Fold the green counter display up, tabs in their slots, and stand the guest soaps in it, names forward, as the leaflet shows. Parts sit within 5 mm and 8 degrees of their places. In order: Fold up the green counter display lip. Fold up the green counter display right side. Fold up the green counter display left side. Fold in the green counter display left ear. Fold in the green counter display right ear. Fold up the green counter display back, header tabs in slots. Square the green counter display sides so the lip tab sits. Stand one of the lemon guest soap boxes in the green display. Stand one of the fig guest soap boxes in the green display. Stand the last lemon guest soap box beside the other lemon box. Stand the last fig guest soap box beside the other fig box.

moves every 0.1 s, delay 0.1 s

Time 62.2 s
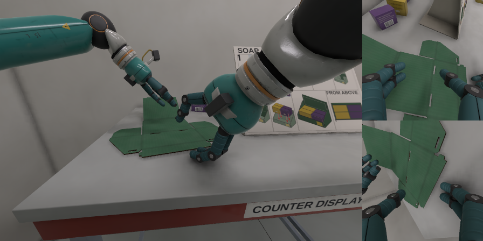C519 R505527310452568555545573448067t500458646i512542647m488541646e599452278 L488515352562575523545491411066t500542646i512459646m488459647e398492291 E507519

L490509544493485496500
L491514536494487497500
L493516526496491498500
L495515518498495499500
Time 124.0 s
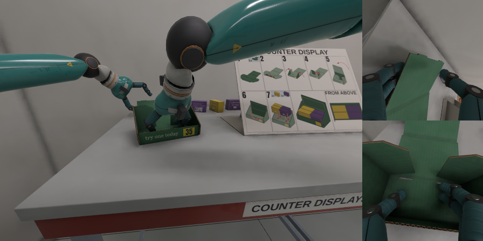C518 R489533336476578557587492549065t500459646i512541646m488540647e575471290 L458522391552559562561424521066t500542645i512459646m488459647e396498288 E507519

L508490482514526510500
L507491482514525510500
L506492481515525509500
L505493481515526508500
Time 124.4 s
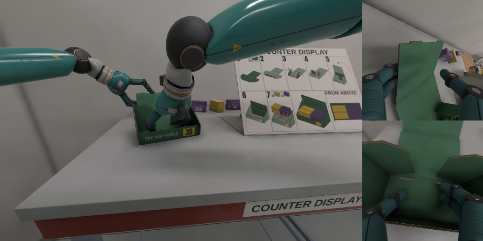C518 R489533336475578557587492549065t500459646i512541646m488541647e575471290 L462518382564556553573435480066t500542645i512459646m488458647e392498285 E507519

Rt500490500m500506500 L503493482515526507500
L501494482515526506500m500502499
Rm500507500 L499497482515526505500m500503499
L496501482515527504500m500504499
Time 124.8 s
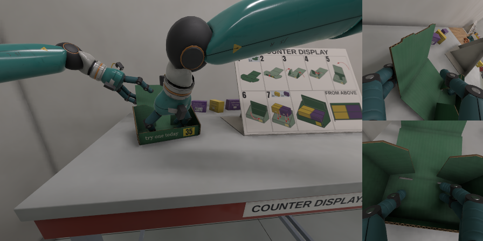C518 R489533336475578557587492549065t500459645i512541646m488541646e575471290 L464514373576553538564451440067t500542645i512459646m488456647e390499283 E507519

L493504483515527503500m500505500
Rm500507501 L491506484514527502500m500506500
L491506485513525501500m500507500
L495504490508516501500m500508500
